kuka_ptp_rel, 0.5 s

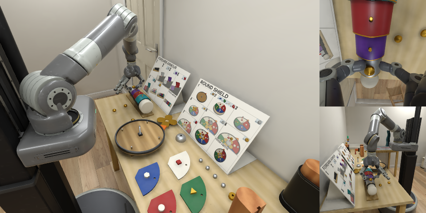R joints -37 60 37 76 -57 66 -126, 394 570 101, 0 0 -100, -98 -18 0, 28, tips 0 -28 158, 30 124 157, 0 24 160, -30 122 159. Torso joints 781. Base. Camera 240 -549 657, 25 81 -53, 96 -29 0

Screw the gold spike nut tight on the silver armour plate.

PTP_REL {A1 -1.44, A2 2.58, A3 0.69, A4 -5.73, A5 -0.14, A6 4.83, A7 -9.79}
GRIP(25.9)
SET_thumb({thumb_x 0.0, thumb_y -1.7, thumb_z 0.6})
SET_middle({middle_x 0.0, middle_y -0.2, middle_z 1.0})
SET_base({forward -0.4, left 0.0, turn_left 0.04})
